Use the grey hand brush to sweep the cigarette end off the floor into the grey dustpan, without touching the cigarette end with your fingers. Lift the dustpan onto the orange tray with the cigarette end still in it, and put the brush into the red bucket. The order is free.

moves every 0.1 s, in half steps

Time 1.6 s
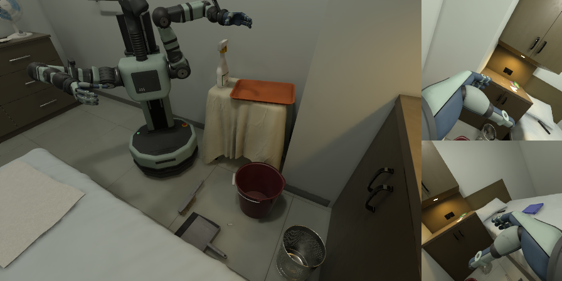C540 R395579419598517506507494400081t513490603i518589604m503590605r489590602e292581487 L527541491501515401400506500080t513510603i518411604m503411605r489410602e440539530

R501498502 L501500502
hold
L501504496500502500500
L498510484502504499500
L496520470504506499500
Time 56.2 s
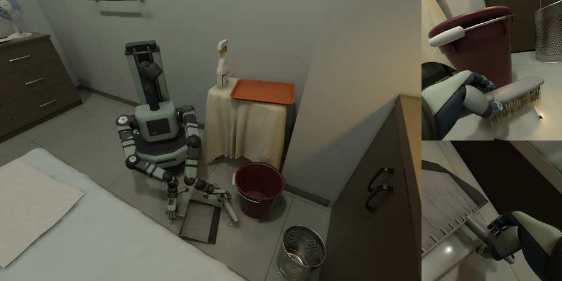C540 R431788417506598479488479403042t513510604i518565605m504564605r489564602e372715464 L511772427539579453410521461029t512482604i516440605m503439605r489441602e465694481

Rt499493500i500509500m500510500r500511500
Rt500496500m500507500
Rr500504500
hold
hold
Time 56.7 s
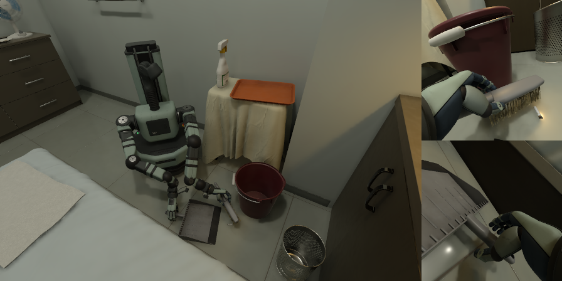C540 R431788417506598479488480403055t513505604i518572605m503573605r489573602e372715464 L511772427539579453410521461029t512482604i516440605m503439605r489441602e465694481

R490490501500498500500
R472474504499492498500
R454458505499486498500
R445450505498482501500
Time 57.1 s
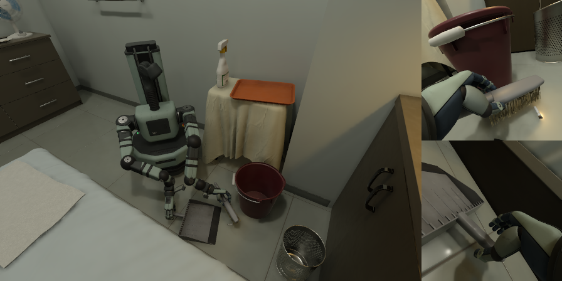C540 R426784417508597479492479402055t513505604i518573605m503573605r489573602e364712460 L511772427539579453410521461029t512482604i516440605m503439605r489441602e465694481

R452436505498480501500
R463416502496480501500e430456480
R477398500496480501500 L504500499495500497500
R485390498494480502500 L513510494486500496500
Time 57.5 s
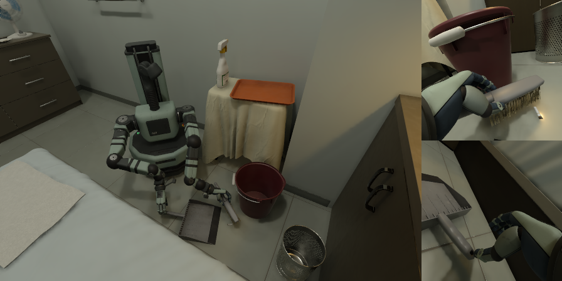C540 R418771418510597478505477403055t513505604i518573605m503573605r489573602e349702456 L511772427539579453410521461029t512482604i516440605m503439605r489441602e465694481

R491386496492480502500 L520522490480500495500
R491386498494480502500e463440496 L524528489477500494500
R491386498494480502500e462444498 L520530490479500493500
R491386498494480502500e463444502 L512528492486500496500
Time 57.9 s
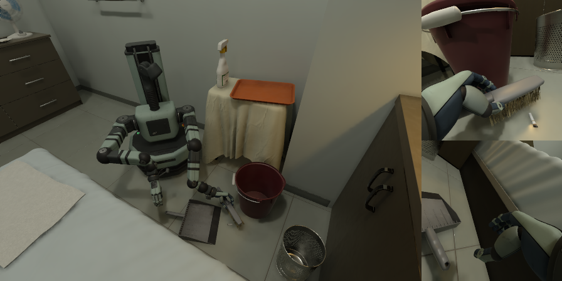C540 R416744417513596475521473406055t513505604i518573605m503573605r489573602e341689455 L516778424542569442411519458029t512482604i516440605m503439605r489441602e465703482

R491386498492480502500 L503522497
R491388498492480502500e466426512 L500520500
R491386496494482502500e467428516 L501514502
R491386498494482502500e469440517 L501506502
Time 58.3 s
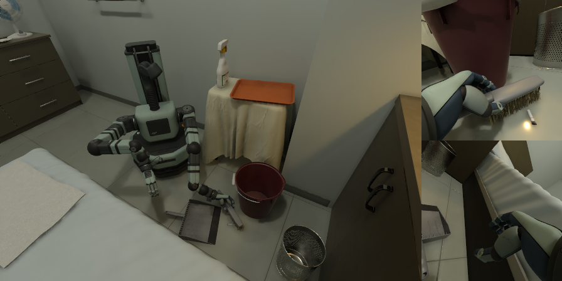C540 R414721417515595472534468412055t513505604i518573605m503573605r489573602e334675457 L517783424543568440411518458029t512482604i516440605m503439605r489441602e463710484

R491388498494480502500e469454517
R491392498492480502500e474458518 L500496500
R493410498494484502500e481470514
R496436499496490501500
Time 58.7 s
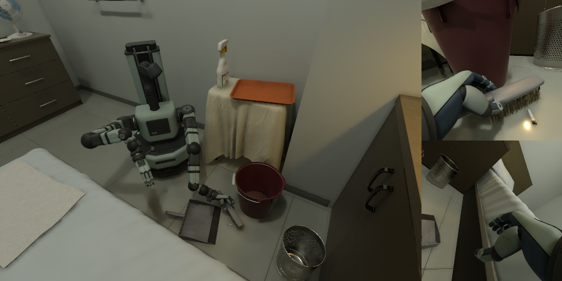C540 R413700416518594470546465418055t513505604i518573605m503573605r489573602e328666461 L517783423543568440411518458029t512482604i516440605m503439605r489441602e463710484

R496464499498494501500
hold
R498496501
hold
hold
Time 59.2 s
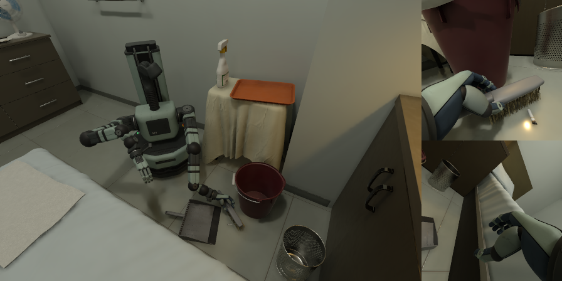C540 R412695416518594470548465420055t513505604i518573605m503573605r489573602e327664462 L517783423543568440411518458029t512482604i516440605m503439605r489441602e463710484

L484498494498502499500
L470500490498504501500
L463502488499510502500
L470500488499514502500
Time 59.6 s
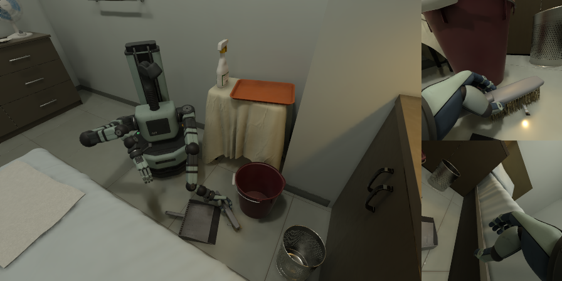C540 R412695416518594470548465420055t513505604i518573605m503573605r489573602e327664462 L512784422540568438410518461029t512482604i516440605m503439605r489442602e461710483

L476498490495524505500
L484498494494532510500
L489498497498536513500
L487500498498536513500
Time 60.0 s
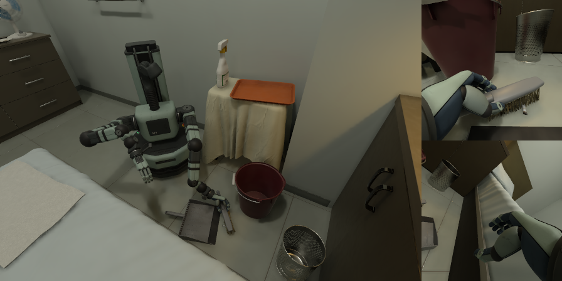C540 R412695416518594470548465420055t513505604i518573605m503573605r489573602e327664462 L507784419522568430403512480029t511482604i516440605m503439605r489442602e467700482

L485500498498536513500
L483500499499536513500
L473496501499534513500
L464494504500528508500
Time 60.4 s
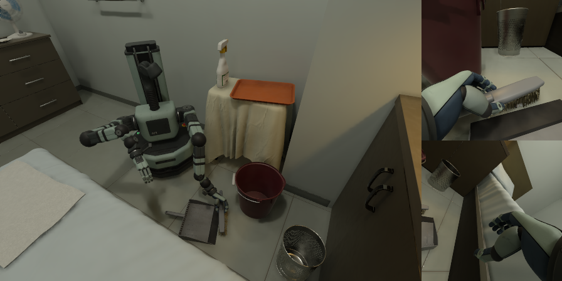C540 R412695416518594470548465420055t513505604i518573605m503573605r489573602e327664462 L503784419498568427400503505030t511482604i516440605m503439605r489442602e473691483

L452490507499522504500
L446488507501516502500
L440490509500510500500
L441492511
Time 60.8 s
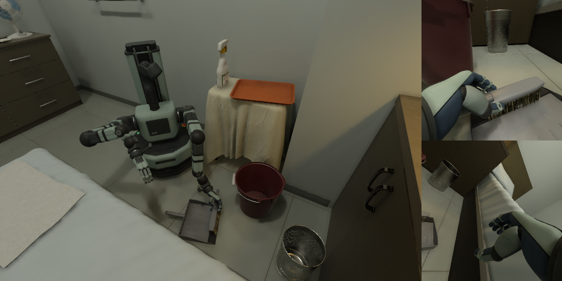C540 R412695416518594470548465420055t513505604i518573605m503573605r489573602e327664462 L492782420488569428402501518030t511482604i516440605m503439605r489442602e471686482

L443498512t505461482r500505499
L446500509
L454502507
L464500506
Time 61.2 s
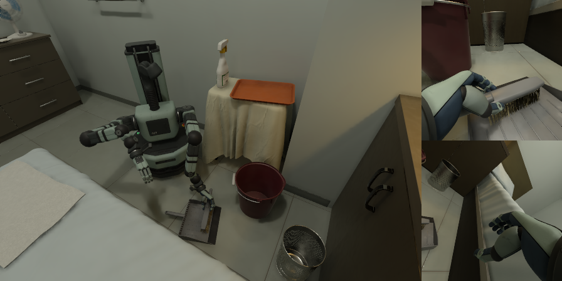C540 R412695416518594470548465420055t513505604i518573605m503573605r489573602e327664462 L481782422488569428402501518030t511482604i516440605m503439605r489442603e466687481

L492490502
L518476497
L526450497e510454506
L516430499
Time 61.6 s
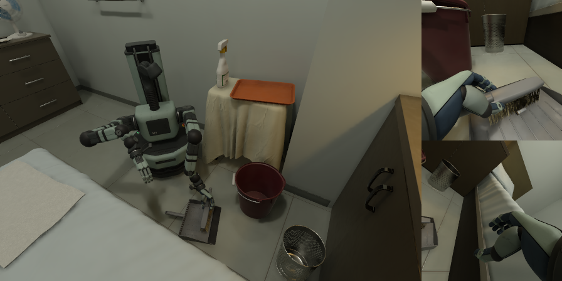C540 R412695416518594470548465420055t513505604i518573605m503573605r489573602e327664462 L481778422488569428402501518030t511482604i516440605m503439605r488443603e467683482

L506432500
L504450499
L500476500
L500488500
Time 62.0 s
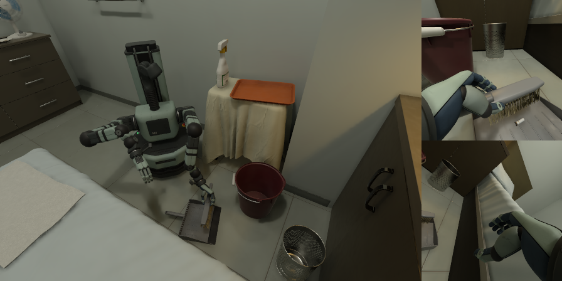C540 R412695416518594470548465420055t513505604i518573605m503573605r489573602e327664462 L482768422488568428402501518030t511482604i516440605m503439605r488443603e468673483

hold
Lt506461482r500505499
L501494502t506463484i501522492m500511497
L503470503t504471489i502518494m500508498r500503499
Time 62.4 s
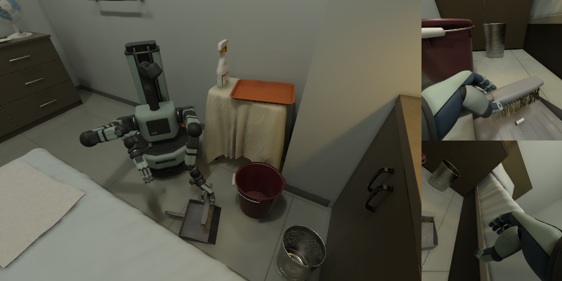C540 R412695416518594470548465420055t513505604i518573605m503573605r489573602e327664462 L482767422488569428402501518030t512482604i517440605m502439605r488443603e468673483

L503438503t502478494i502513497m500506499
L504408505t502484496i500509498m500504499r501501500
L508394506t502487498i499507499m500504500r501500500
L518386503502500501500t501490498i499505499m500503500
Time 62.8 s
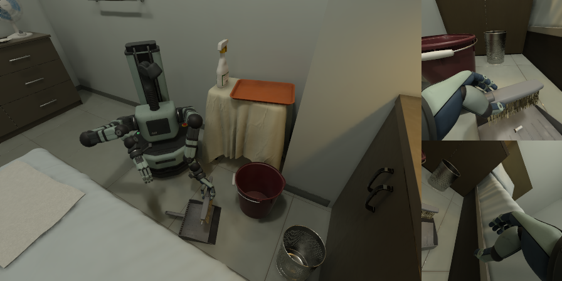C540 R412695416518594470548465420055t513505604i518573605m503573605r489573602e327664462 L483754423488568428402501518031t512483604i519440605m502439605r488444602e470658489

L529388498505500503500t501491499m501503500
L540392495509500502500t501493499i499505499
L552398492511500501500t501494499i499504499
L559402489511500501500t501494499
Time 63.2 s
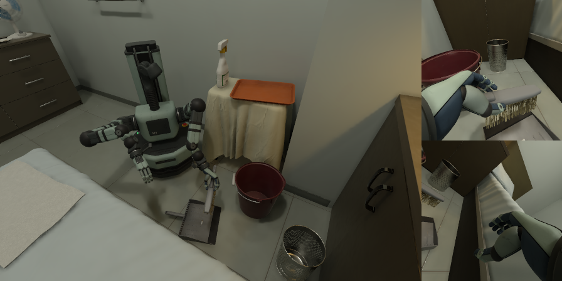C540 R412695416518594470548465420055t513505604i518573605m503573605r489573602e327664462 L492729422488572432401499517032t512483605i519440605m503439606r489443603e475642502

L565404488511500503500t501495499i499503500r501500500
L568406485513500502500
L571406486513500502500
L574408489515498502500i500503499
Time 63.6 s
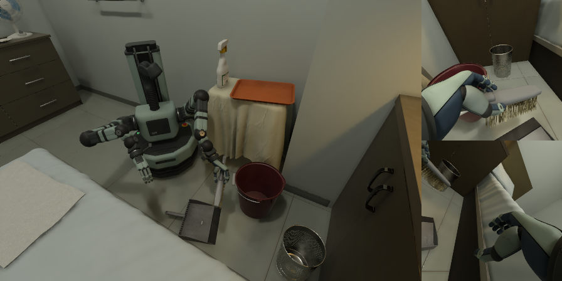C540 R412695416518594470548465420055t513505604i518573605m503573605r489573602e327664462 L506710419486578439401496516032t512484605i518440606m503439606r489443603e480635512

L575412493516498504500t502495499
L580416502520498503500
L587424515522498504500
L592438530526496505500
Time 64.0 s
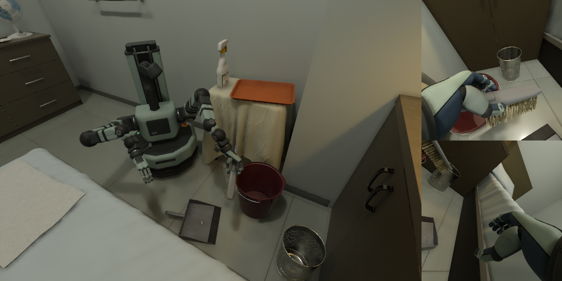C540 R412695416518594470548465420055t513505604i518573605m503573605r489573602e327664462 L523694420485586451401491514032t513484604i519440605m503439606r489443603e481635513

L594454544529496506500
L587472556531498506500
L584486568533498505500t500496500
L582496575533496505500
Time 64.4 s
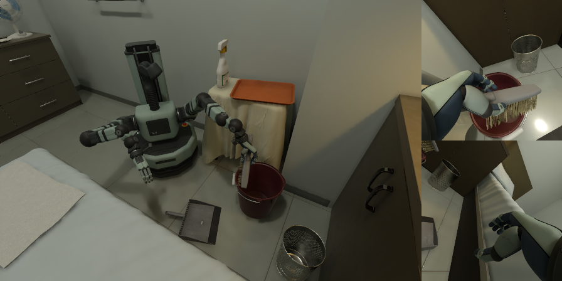C540 R413695416518594470548465420055t513505604i518573605m503573605r489573602e327664462 L541688432482594471402484509032t513484604i519440605m503439606r489443603e483640508

L575500572531496506500
L558500558524496506500
L539500541518498503500
L519498522
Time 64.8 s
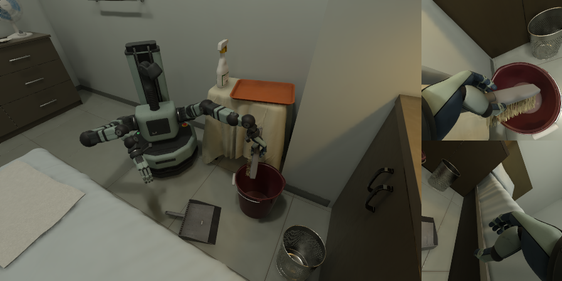C540 R413695416518594470548465420055t513505604i518573605m503573605r489573602e327664462 L554689444479597488402479503032t513484605i519440605m503439606r489443603e488649504

L507498509504500499500
hold
hold
hold
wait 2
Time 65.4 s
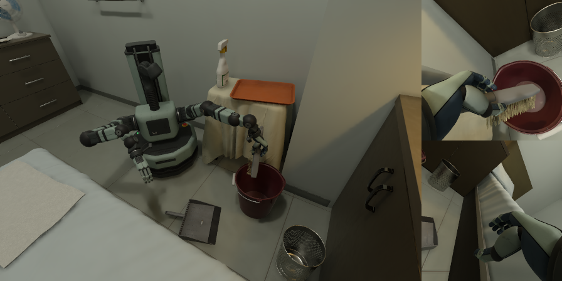C540 R412695416518594470548465420055t513505604i518573605m503573605r489573602e327664462 L555689445479597490402479503032t513484605i519440605m503439606r489443603e488650503

L497494503
hold
hold
hold
